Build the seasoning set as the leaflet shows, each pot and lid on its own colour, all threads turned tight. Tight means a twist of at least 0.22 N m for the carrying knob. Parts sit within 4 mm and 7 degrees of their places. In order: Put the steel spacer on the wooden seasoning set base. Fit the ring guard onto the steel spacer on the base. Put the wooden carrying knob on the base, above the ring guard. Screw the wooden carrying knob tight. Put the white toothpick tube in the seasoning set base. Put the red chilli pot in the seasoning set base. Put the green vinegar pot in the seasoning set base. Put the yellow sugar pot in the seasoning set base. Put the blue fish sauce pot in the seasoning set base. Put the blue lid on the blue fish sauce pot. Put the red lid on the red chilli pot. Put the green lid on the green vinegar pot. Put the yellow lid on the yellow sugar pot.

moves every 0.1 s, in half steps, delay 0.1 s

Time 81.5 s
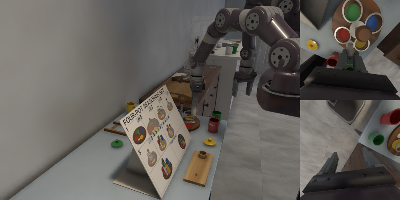C523 R623615532500600500403500475076e623489532 L558625521500600500503500600023e576516478

L502514499
L502518499501500502500
L501528497
L500534496
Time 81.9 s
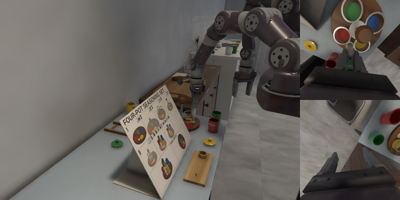C523 R623615532500600500403500475076e623489532 L558629521500600500503500600023e576519479

L501528497
L499518498
hold
hold
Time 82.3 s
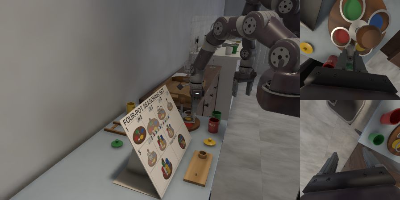C523 R623615532500600500403500475076e623489532 L558635521500600500503500600023e575524480

hold
L499498498
hold
hold
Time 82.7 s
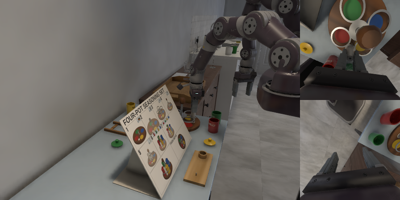C523 R623615532500600500403500475076e623489532 L557635521500600500503500600023e575524480

hold
L501498497500500500511
hold
hold
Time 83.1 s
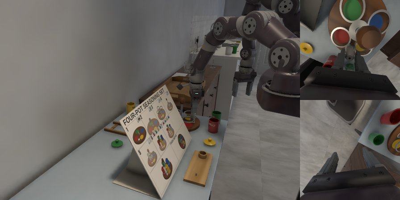C523 R623615532500600500403500475076e623489532 L557635521500600500503500600034e575524480

hold
hold
L501480497
L501458497
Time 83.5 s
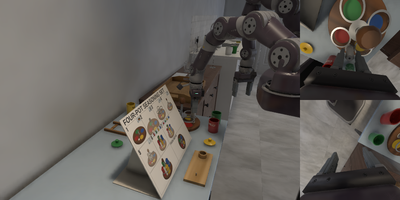C523 R623615532500600500403500475076e623489532 L557635521500600500503500600034e575524480

L507452492500496500500
L514454488500492500500
L529462477500482500500
L545472464500472500540
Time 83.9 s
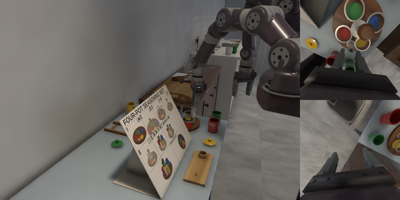C523 R623615532500600500403500475076e623489532 L559625520500600500498500600034e577516478

L555482457500466500540
L559488453498464501540
L559500453497464499540
L557514454499464498540
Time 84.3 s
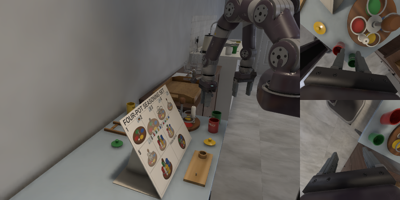C523 R623615532500600500403500475076e623489532 L571621511499600500473500596034e583506475

L551534459500470500540
L541550466500476500534
L525550479500484500500
L511542490
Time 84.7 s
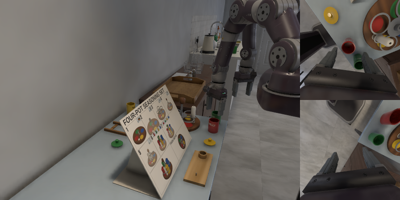C523 R623615532500600500403500475076e623489532 L581630503499600500453500588076e588508475

L504524496
hold
hold
hold
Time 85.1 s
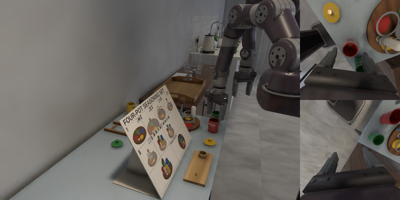C523 R623615532500600500403500475076e623489532 L582634503499600500452500588076e588513477

L497514499
L496528500
L497532499
L501526497
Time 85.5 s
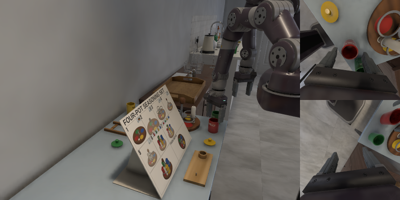C523 R623615532500600500403500475076e623489532 L581638503500600500452500588076e588515478

L503518496
L501510497502500499500
hold
L499500498
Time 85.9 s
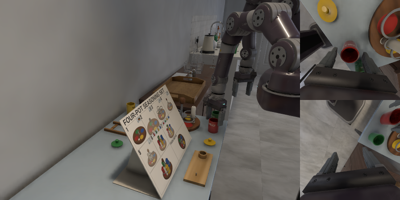C523 R623615532500600500403500475076e623489532 L581642503500600500452500588076e587519479

hold
L501500497500500500473
hold
hold
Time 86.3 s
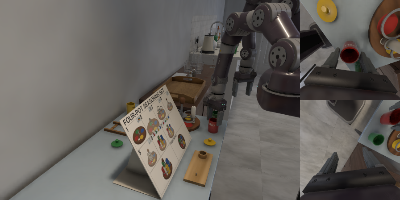C523 R623615532500600500403500475076e623489532 L581643503500600500452500588053e587520479

hold
hold
L501498497500500500495
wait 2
R479500493500484500500 L498472496500498500500
R454502487500466500500 L492444493500494500500
R430508481500450500500 L470430484500484500500
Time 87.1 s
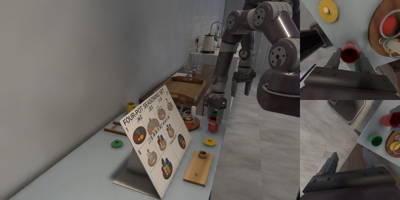C523 R620616532500600500405500468076e621489531 L581639503500600500451500587053e587518479

R417516481500440500500 L446430473500470500500
R412526479500434500500 L429442477500458500500
R414538480500436500500 L417458490498448501500
R428552484501446502500e436556487 L416476510498444501500
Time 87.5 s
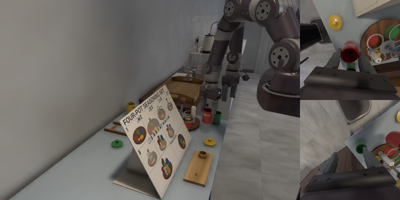C523 R602620527500600500429500430076e609493524 L569626499500600500431500573053e581506472

R446560491501460502500e442562495 L422492527498444501500
R471554494501476502500e458554501 L433506544501448502500
R489540496501490502500 L443514553501454502500
R498520496 L464516545501466502500
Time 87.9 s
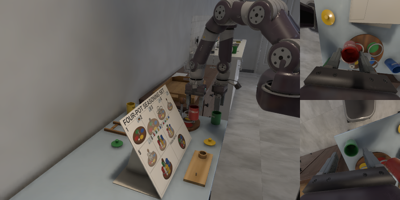C523 R592632526500600500448500414076e598505522 L553625506501600500409501540053e572509471

L482518531501480502500
L494512514
R502498499
hold
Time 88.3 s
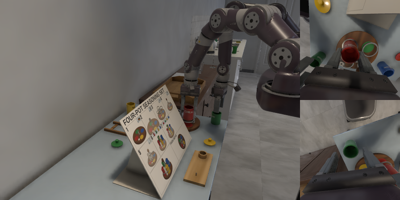C523 R592634526500600500449500414076e596507522 L549628512500600499404500528053e570516474

hold
R496512500 L500508500
R491526500 L501518502
R493532499 L500532500
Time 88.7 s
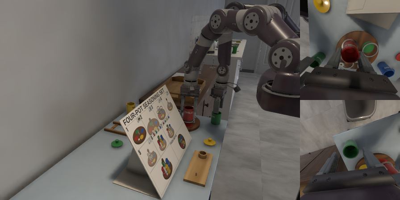C523 R591636526500600500449500414076e596508523 L549630512500600500404500528053e570517475

R497530499 L500538500
R499522498 L501532497
R501512497 L501520497
L501508497
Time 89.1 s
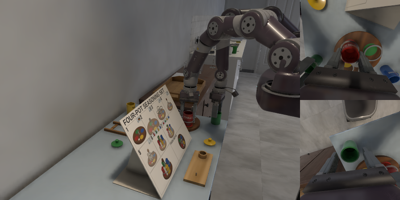C523 R590642526500600500449500414076e593515524 L548637512500600500404500528053e569523476

hold
hold
R502498499500500500473
hold
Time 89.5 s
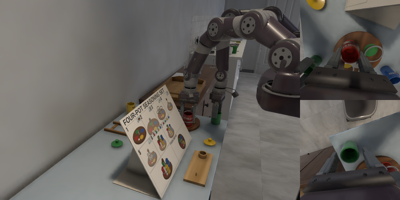C523 R590642526500600500449500414075e593516524 L548638512500600500404500529053e569525476

hold
R501500497
hold
R501500497500500500495
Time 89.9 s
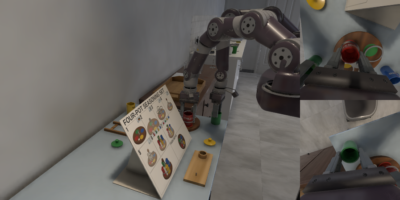C523 R590642526500600500449500414053e593516524 L548638512500600500404500528053e569524476

hold
hold
L502500499500500500512
hold
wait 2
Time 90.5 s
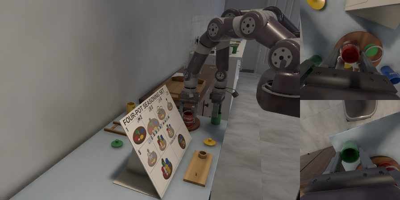C523 R590642526500600500449500414053e593516524 L549638512500600500404500528065e569525476

R499484498500498500500 L501482497
R497456499 L501456497
R487426495500496500500 L498428487500498500500
R471404492500490500500 L494408470
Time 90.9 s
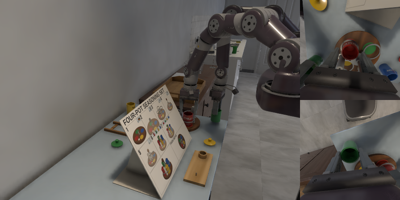C523 R589636526500600500450500414053e595512523 L548632512500600500404500528065e569521476

R455400491500484500500 L489402454500496500473
R439404490500478500500 L484402445500496500500
R428412489500474500500 L482406440500494500500
R418418487500472500500 L480408436499494498500
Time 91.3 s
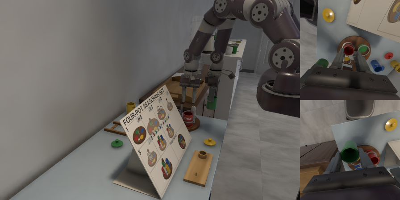C523 R581618525500600500459500409053e600494516 L546614504500600501403499526038e570503467

R412426485500468500500 L480412432497494499500
R410434484500466500500 L479414430497494499500
R406442486500466500500 L481416429497494499500
R400450487498464501500 L480422432498494501500
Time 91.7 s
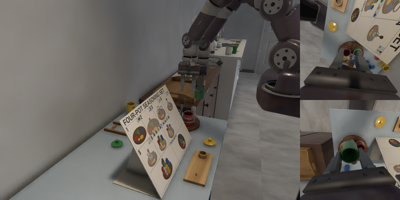C523 R560600522501600500484501401053e600488509 L541593489500600501402500521038e572487453

R396464484499462503500 L482438440498496501500
R396482484499464503500 L486460453
R406508486501468502500 L492478470499498498500
R426536490501472502500 L498490487
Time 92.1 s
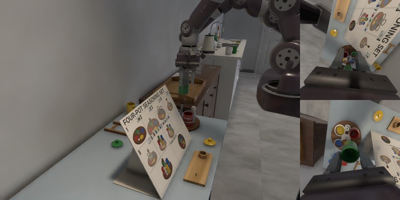C523 R538594518501600500512500401053e593495506 L537582477500600501402499519038e574478442

R452564493499482503500
R479590497499492503500
R496604500
R503604501
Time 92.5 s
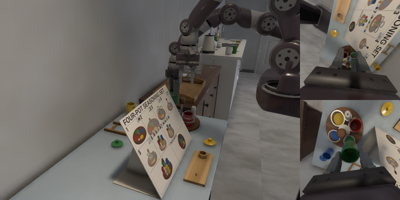C523 R528610517501600500523500403053e584510506 L537581476500600501402500518038e575477441

R504588500501500502500
R504564500
R504538500
hold
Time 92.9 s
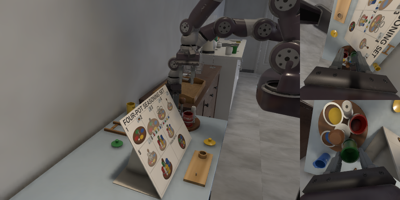C523 R528627517501600500524500403053e580524506 L537581476500600501402500518038e575477441

R504502500
hold
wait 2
L503498501
R503496501
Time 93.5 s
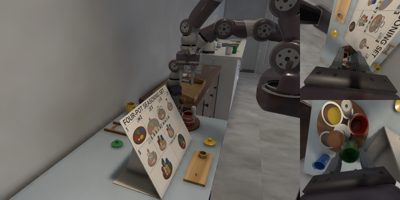C523 R528628517500600500523500403053e580526506 L537581476500600501402500518038e575477441

L503498501
L503498501
R504498500
hold
R503498501
R496502502
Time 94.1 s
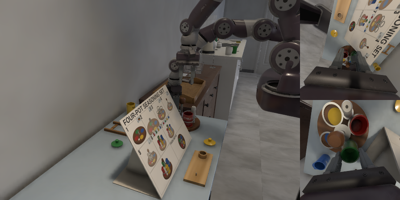C523 R529628518500600500523500403053e580525507 L537581477500600501402500518038e575477441

R494508501
R496518502
R500526500501500502500
R500530500
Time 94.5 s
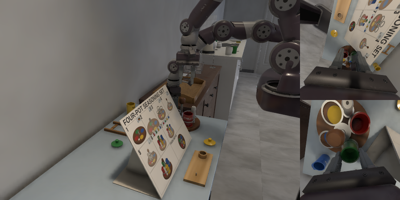C523 R527630518501600500523500403053e579529507 L537581477500600501402500518038e575477441

R504530498
R504522500
R503514501
hold
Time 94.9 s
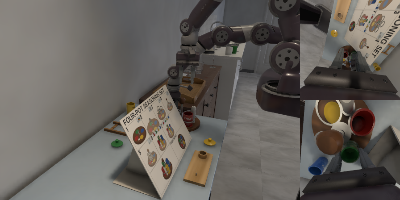C523 R527637518500600500523500403053e579534507 L537581477500600501402500518038e575477441

R502500499
hold
hold
R502498499
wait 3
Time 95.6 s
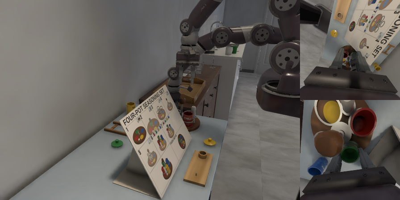C523 R527637518500600500523500403053e579535507 L537581477500600501402500518038e575477441

R502498499500500500512
hold
hold
hold
R503488501
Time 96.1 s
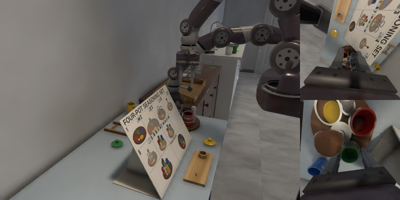C523 R527637518500600500523500403065e579535507 L537581477500600501402500518038e575477441

R503462501
R504432504498504501500
R511408513498510501500
R519404529500522500511
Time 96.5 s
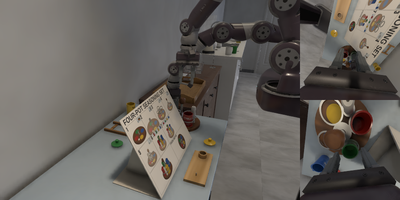C523 R527630518500600500522500403065e580528507 L537581477500600501402500518038e575477441

R532416551502538499500
R543438570499550498500
R548466579499556498500
R549488581499560498500
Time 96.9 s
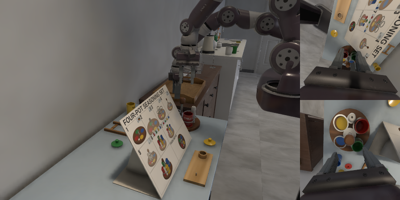C523 R533613528499600500497500400076e585512513 L537581476500600501402500518038e575477441

R549502581499560498500
R549512581500558500500 L502498499
R549522581502558499500
R549528576502558499500
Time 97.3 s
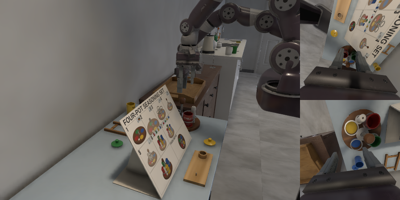C523 R543613546499600499455499411076e591510523 L537581477500600501402500518038e575477441

R545534574502554499500
R538534564500546500500
R529530546500534500500
R518520527502522499500
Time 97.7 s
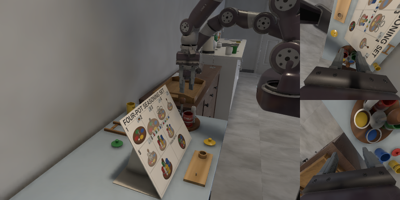C523 R553620562500600499424499436076e594515533 L537581477500600501402500518038e575477441

R509508509
R503500501
hold
hold
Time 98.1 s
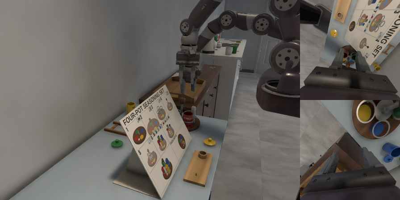C523 R555623565500600500418500443076e595517536 L537581477500600501402500518038e575477441

hold
hold
R501498497
hold
R501498497
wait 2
B501502501
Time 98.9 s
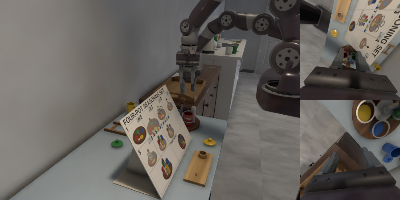C523 R555623565500600500418500443076e595517536 L537581477500600501402500518038e575477441

B507510503
B516522507
B524533510
B530541513
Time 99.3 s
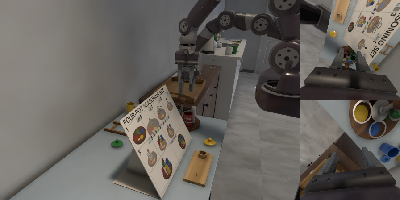C523 R550623563499600500418499442076e589518533 L533580475499600500402499517038e569477438

B533546514
B533547515
B529542513
B524534511
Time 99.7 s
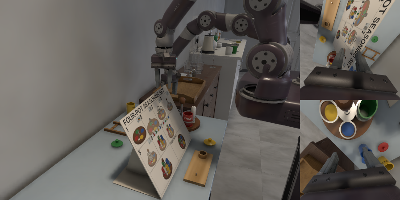C523 R521623549500600500421500439076e564518522 L508581460500600501401500513038e548477426

B516522507
B508510504
B508502503
R508498503 B519500507
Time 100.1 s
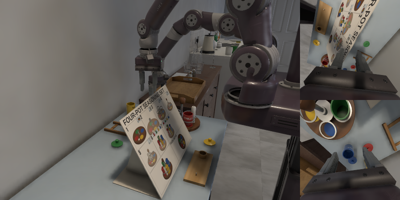C523 R507623541500600500422501437076e550517515 L496581451500600501401500511038e537477419

B533501512
B543502516
B547502518
B545502518
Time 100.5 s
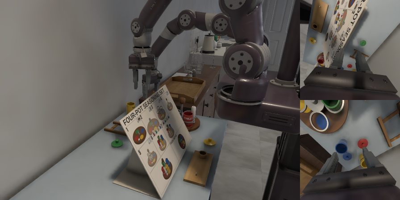C523 R494623544499600500424500435076e536518519 L486581454500600501400500508038e526477423

B537502515
B525501509
B511500504
hold
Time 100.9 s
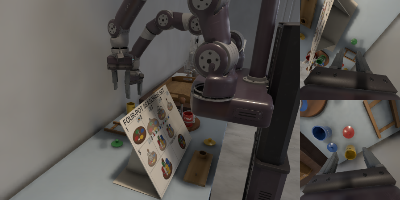C523 R473624546501600500427500432076e518517523 L469582456500600500400500504038e512477426

hold
hold
hold
hold
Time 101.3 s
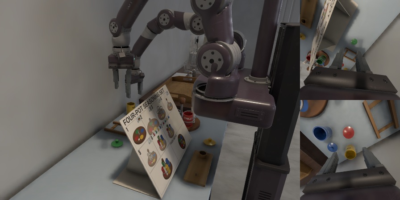C523 R474622546500600500427500431076e517517523 L470581455500600501400500503038e512477426

hold
hold
hold
R492506515
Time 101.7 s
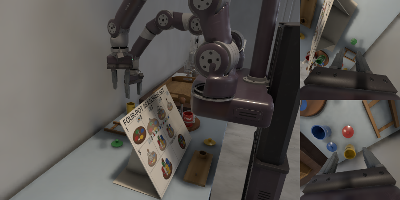C523 R473623546500600500427500431076e517517523 L468581456500600501400500503038e511477426

R481516531
R476532537
R479542534
R488540523
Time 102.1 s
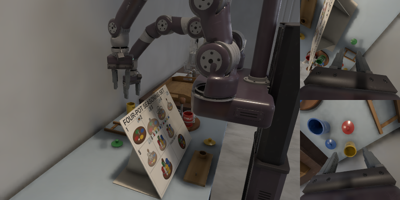C523 R469627551500600500427500431076e516525526 L469581456500600501400500503038e511477426

R495528510
R500514500
hold
hold
